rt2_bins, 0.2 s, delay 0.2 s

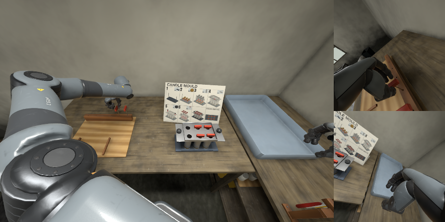R 511 -325 335, -1 -1 -100, 99 13 -1, 34, tips 17 22 123, 26 72 125, 6 72 124, -13 40 66. L 477 624 151, 0 0 -100, 46 -89 0, 22, tips 16 -27 123, 25 -66 125, 6 -66 124, -13 -40 66. Base. Head 27 45. Camera 123 37 682, 63 32 -70, 46 -89 0

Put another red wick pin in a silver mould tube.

0 128 128 128 128 128 128 164 128 128 128 128 128 128 128 128 128 128 128 128 127 128 128 128 128 128 197 128 128 128 128 128 128 128 128 128 128 128 128 128 128 128 128 128
